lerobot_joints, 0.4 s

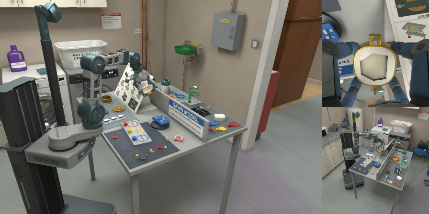R joints -38 -28 2 99 7 53 -23, 395 498 1088, 24 36 -90, 8 92 39, 84, tips 0 -52 157, 51 0 157, 0 51 157, -52 0 157. Torso joints 570. Base. Camera 794 -919 1667, -18 88 -44, 98 22 3
{"j1.pos": -38.5, "j2.pos": -28.0, "j3.pos": 1.6, "j4.pos": 99.5, "j5.pos": 7.4, "j6.pos": 53.1, "j7.pos": -23.0, "grip.pos": 52, "thumb_x.pos": 0.0, "thumb_y.pos": -51.8, "thumb_z.pos": 157.2, "index_x.pos": 51.3, "index_y.pos": 0.0, "index_z.pos": 157.4, "middle_x.pos": 0.0, "middle_y.pos": 51.2, "middle_z.pos": 157.2, "ring_x.pos": -51.7, "ring_y.pos": 0.0, "ring_z.pos": 157.3, "t1.pos": 569.6, "forward.pos": 0.0, "left.pos": 0.0, "turn_left.pos": 0.0}

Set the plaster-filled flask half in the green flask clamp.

{"j1.pos": -45.8, "j2.pos": -35.4, "j3.pos": -18.8, "j4.pos": 119.5, "j5.pos": 14.2, "j6.pos": 41.9, "j7.pos": 6.1, "grip.pos": 43, "thumb_x.pos": 0.0, "thumb_y.pos": -38.6, "thumb_z.pos": 155.2, "index_x.pos": 30.4, "index_y.pos": 0.0, "index_z.pos": 152.7, "middle_x.pos": 0.0, "middle_y.pos": 31.2, "middle_z.pos": 152.5, "ring_x.pos": -30.5, "ring_y.pos": 0.0, "ring_z.pos": 152.5, "t1.pos": 569.7, "forward.pos": 0.0, "left.pos": 0.0, "turn_left.pos": 0.0}
